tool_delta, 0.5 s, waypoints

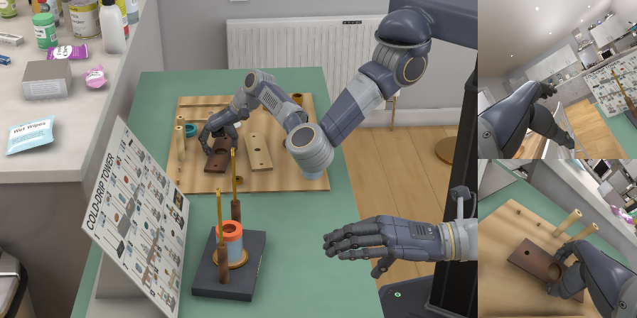R -85 987 1577, 0 100 0, -99 0 17, 54, tips 15 12 125, 24 81 125, 6 81 125, -9 40 61, -21 40 55. L 165 724 818, -71 69 12, 70 71 9, 96, tips 15 12 123, 21 -106 124, 4 -106 125, -13 -107 122, -28 -104 102. Base. Camera 1013, -2 54 84, 100 3 0

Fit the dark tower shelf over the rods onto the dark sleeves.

R500500460500500500485t501511499i499494500m500495499r499500496l500500497 L500500499 B500500500
